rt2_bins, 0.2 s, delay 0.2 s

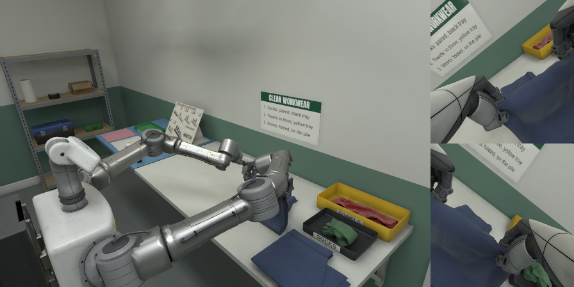R 838 -86 137, 3 0 -100, 100 0 3, 5, tips 18 44 133, 24 65 134, 6 65 135, -11 62 131. L 838 111 138, 3 0 -100, -100 0 -3, 5, tips 18 -44 133, 24 -65 135, 6 -65 135, -11 -63 132. Base. Camera -16 -791 851, 54 75 -38, 79 -61 -6

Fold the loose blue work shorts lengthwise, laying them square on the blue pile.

0 128 128 129 128 128 128 254 128 128 128 128 128 128 128 126 128 128 127 128 128 128 129 128 128 128 255 128 127 127 128 128 128 128 128 128 128 128 128 128 128 128
